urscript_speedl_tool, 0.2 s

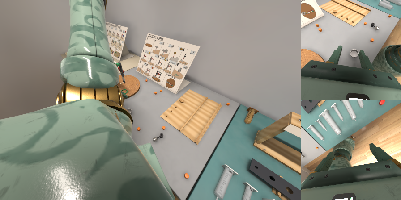R 289 202 -195, 0 100 0, 41 0 -91, 110. L -141 378 359, 80 59 -11, -25 15 -96, 52. Base. Head 66 46. Camera 456, 0 72 70, 100 0 0

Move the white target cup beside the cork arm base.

speedl(in_tool([0.000, 0.000, 0.000, 0.00, 0.00, 0.00]), a=5) # right
rq_move(0) # right
speedl(in_tool([0.005, 0.057, 0.086, -0.34, 0.10, -0.34]), a=5) # left
rq_move(133) # left
set_base([0.000, 0.000, 0.00])
set_head([0.00, 0.00])
